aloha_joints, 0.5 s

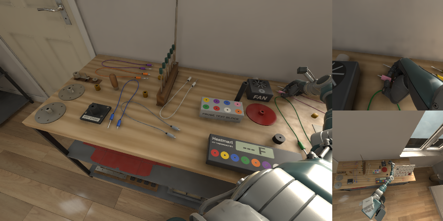R joints -15 70 36 36 84 -47 3, 312 -839 -4, 37 16 -91, 41 -91 0, 1, tips 18 35 106, 19 56 107, 7 45 63, -10 42 56, -22 42 51. Torso joints 570. Base. Camera 118 -46 529, 57 -33 -76, -51 -86 0
[-0.255, 1.218, 0.632, 0.633, 1.473, -0.822, 0.047, 0.01, 0.018, 0.035, 0.106, 0.019, 0.056, 0.107, 0.007, 0.045, 0.063, -0.010, 0.042, 0.056, -0.022, 0.042, 0.051, 0.570, 0.000, 0.000, 0.000]

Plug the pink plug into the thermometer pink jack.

[-0.374, 1.235, 0.728, 0.723, 1.435, -0.851, 0.088, 0.00, 0.019, 0.041, 0.103, 0.020, 0.049, 0.103, 0.007, 0.045, 0.062, -0.010, 0.043, 0.055, -0.021, 0.041, 0.051, 0.570, 0.000, 0.000, 0.000]
